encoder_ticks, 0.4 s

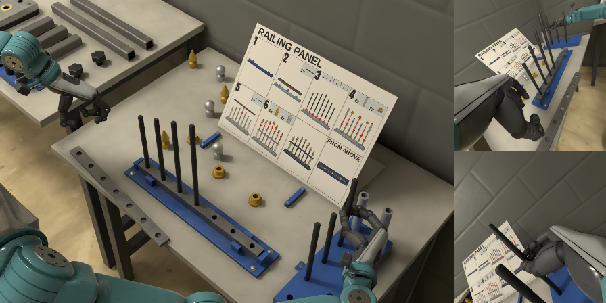R joints 52 33 20 41 95 -65 -1, 672 -449 152, 41 91 -9, 91 -41 0, 6, tips 15 35 124, 24 56 125, 7 56 125. L joints 105 63 -93 126 83 -50 36, 456 148 171, -15 -21 -97, -82 58 0, 23, tips 17 -20 107, 16 -74 108, 6 -43 74. Torso joints 216. Base. Camera -44 -760 1117, 51 47 -73, 67 -74 0
2643,2421,2277,2512,3131,1305,2036,6,15,35,124,24,56,125,7,56,125,3242,2765,991,3484,2997,1479,2453,23,17,-20,107,16,-74,108,6,-43,74,216,0,0,2048

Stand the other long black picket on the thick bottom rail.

2632,2428,2271,2573,3121,1311,2096,0,17,58,115,22,46,121,6,45,120,3242,2766,991,3485,2997,1479,2453,23,17,-20,107,16,-74,109,6,-43,74,216,0,0,2048
